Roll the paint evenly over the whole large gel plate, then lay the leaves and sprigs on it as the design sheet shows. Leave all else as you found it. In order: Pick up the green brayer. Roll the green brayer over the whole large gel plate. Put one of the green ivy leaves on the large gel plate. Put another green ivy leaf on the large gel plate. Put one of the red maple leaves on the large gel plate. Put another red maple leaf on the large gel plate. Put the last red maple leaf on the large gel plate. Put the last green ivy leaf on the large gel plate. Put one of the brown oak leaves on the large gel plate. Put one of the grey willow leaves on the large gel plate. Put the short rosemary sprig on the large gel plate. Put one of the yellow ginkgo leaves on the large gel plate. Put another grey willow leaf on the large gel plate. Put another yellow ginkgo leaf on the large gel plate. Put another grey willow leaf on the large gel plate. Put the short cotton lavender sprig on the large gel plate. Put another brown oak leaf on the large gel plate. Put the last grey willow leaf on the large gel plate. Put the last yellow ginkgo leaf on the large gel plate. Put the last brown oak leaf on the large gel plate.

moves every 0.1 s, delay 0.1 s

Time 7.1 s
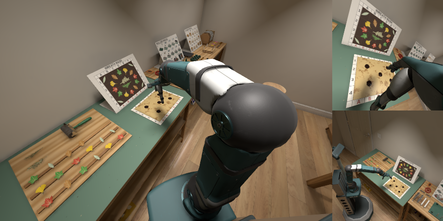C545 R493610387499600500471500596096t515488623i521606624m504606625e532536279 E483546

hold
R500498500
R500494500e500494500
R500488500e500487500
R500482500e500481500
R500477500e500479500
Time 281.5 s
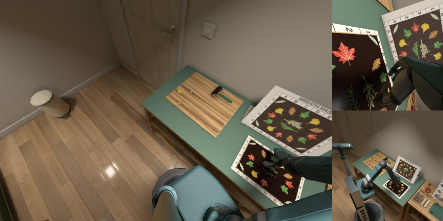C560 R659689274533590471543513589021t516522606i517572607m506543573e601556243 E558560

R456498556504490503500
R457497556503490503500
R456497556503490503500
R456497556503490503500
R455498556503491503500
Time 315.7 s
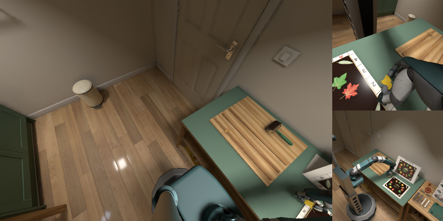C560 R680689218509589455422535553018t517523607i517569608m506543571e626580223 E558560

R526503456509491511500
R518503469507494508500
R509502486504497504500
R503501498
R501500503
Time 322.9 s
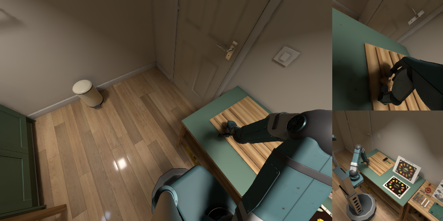C560 R607697320512599495532500595015t517524606i518565608m506543571e581561269 E558560

R517483468501511502500
R526491449501517504500
R531496439502521504500
R533497436502523504500
R534498435503524503500
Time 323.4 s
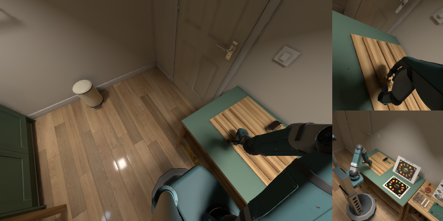C560 R615691302507600496553500585015t517524606i518565608m506543571e585553258 E558560

R534497435503525503500
R534498434503526503500
R534497433502526503500
R534498432503527503500
R534498432503527502500
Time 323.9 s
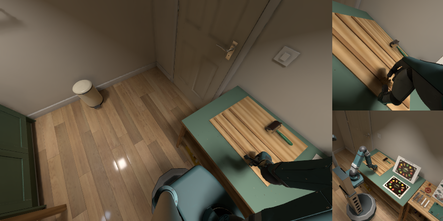C560 R633689266499600501587500549015t517524606i518565608m506543571e596550238 E558560

R534498432503527502500
R533499432503527502500
R533499431503527501500
R533500430503526501500
R533500431504525500500
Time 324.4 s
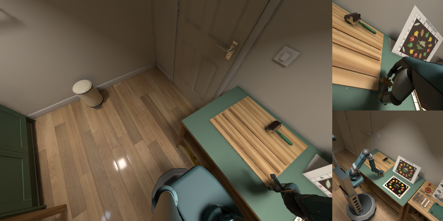C560 R647688237498600509600502507015t517524606i518565608m506543571e602550223 E558560

R532500431504524500500
R531501431504523500500
R531501430504523500500
R530501431504521500500
R530501431504520499500
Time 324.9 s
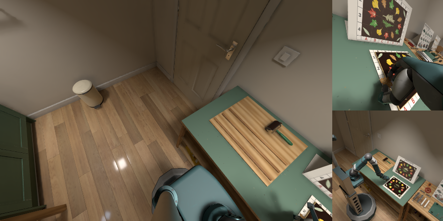C560 R665689200503598518592504461015t517524606i518565608m506543571e607554202 E558560

R530502432503519499500
R530502432504518499500
R529502432504518498500
R528501435503516498500
R522501446503513499500
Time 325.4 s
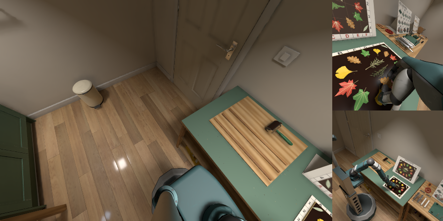C560 R679689170510597523576507436015t517524606i518565608m506543571e609560189 E558560

R516501460502509499500
R508500477
R503500491500502499500
hold
hold
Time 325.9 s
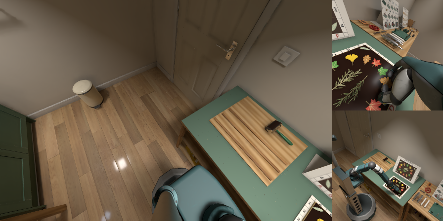C560 R687689154515596524567508426015t517524606i518565608m506543571e611566182 E558560

hold
hold
R500506499499498501500
R500511499498497502500
R501512499
R501509500
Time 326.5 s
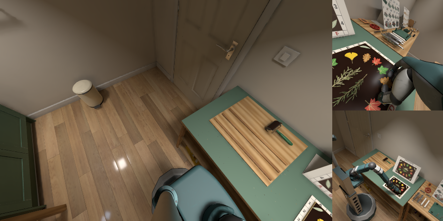C560 R687693153513596523568508428015t517524606i518565608m506543571e613568181 E558560

R501507501
R501505502500500500500
R501504502
R501504502
R501503502i500499500
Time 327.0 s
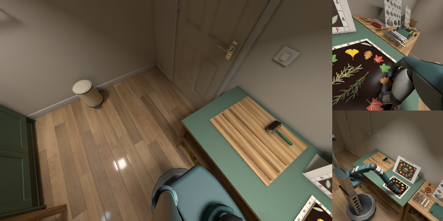C560 R687696154513596524569509428015t517524606i518565608m506543571e614571181 E558560

R501501501500500500500t500499500i500501500
R500500500t500496500i500503500
Rt499495501i499505500
Rt500498500i499507500m500500501
Rm500500502
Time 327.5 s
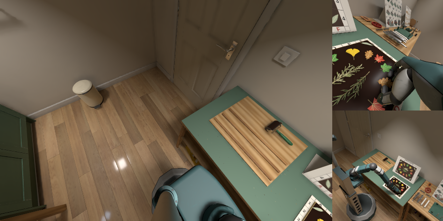C560 R688696154513596524569509428020t517521606i517568608m506543571e614571181 E558560

hold
Rm500500502
hold
hold
R499489500
R497475501498498501500t499495501i499506500
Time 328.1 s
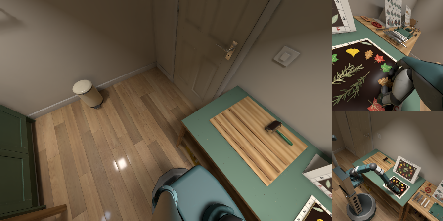C560 R687695154513596524569509428022t517521606i517573608m506543574e614570181 E558560

R490460503495492502500t499489510i499514514
R482451505491485504500t500482517i499526518
R476448507488481506500t500473515i500526512
R474449508487479507500t499478507
R478459507489482506500t500487501
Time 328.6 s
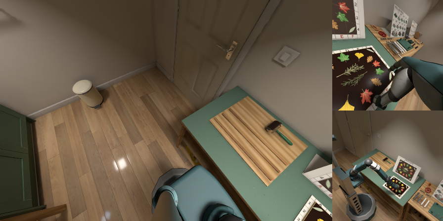C560 R679674156503599511583504444061t516497624i515603625m506543574e603555186 E558560

R484472506492487504500t499495499
R491486503496493503500
hold
Rt500499500
hold
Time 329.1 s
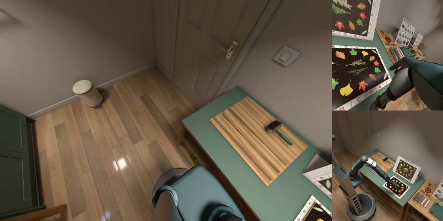C560 R673663157496600501590504457071t515488623i515605624m506543574e592546191 E558560

hold
hold
hold
hold
hold
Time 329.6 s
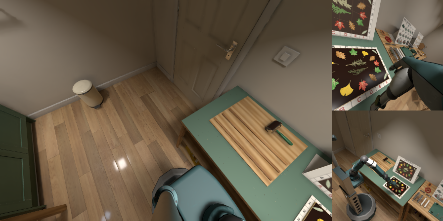C560 R673663157496600502590504457072t515488623i515605624m506543574e593546191 E558560

hold
hold
hold
hold
hold
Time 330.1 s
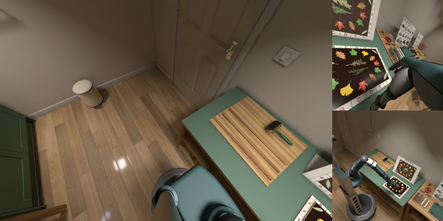C560 R673663157496600502590504457072t515488623i515605624m506543574e593546191 E558560

done
